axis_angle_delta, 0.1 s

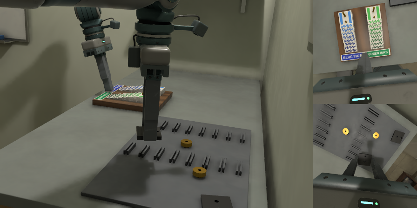R 500 -521 92, 1 0 -100, -25 -97 -1, 49. L 530 -6 35, 24 -16 -96, -57 -82 -1, 0. Base. Camera 291 -1109 338, 33 89 -30, 94 -33 6

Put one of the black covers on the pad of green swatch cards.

right position: 2.7 6.5 0.6; rotation: -0.01 0.01 1.00 31.0; gripper: 3.9
left position: 0.0 0.0 -0.2; rotation: -0.33 0.94 -0.11 0.2
base: 0.0 0.0 0.0
